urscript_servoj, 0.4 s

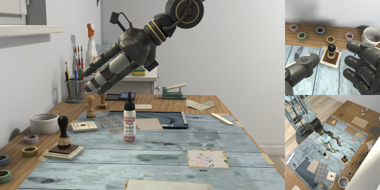R joints 27 46 10 111 150 26 -83, 854 -193 193, 78 4 -63, 5 -100 0, 46, tips 0 -36 176, 30 33 178, 0 33 178, -30 33 178. Torso joints 560. Camera 702 586 331, 4 -98 -21, -100 -4 1
servoj([0.4798, 0.7984, 0.1776, 1.9300, 2.6145, 0.4581, -1.4537])
rq_move(179)
set_thumb([0.000, -0.036, 0.176])
set_index([0.030, 0.033, 0.178])
set_middle([0.000, 0.033, 0.178])
set_ring([-0.030, 0.033, 0.178])
set_torso([0.560])

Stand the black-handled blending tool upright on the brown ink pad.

halt
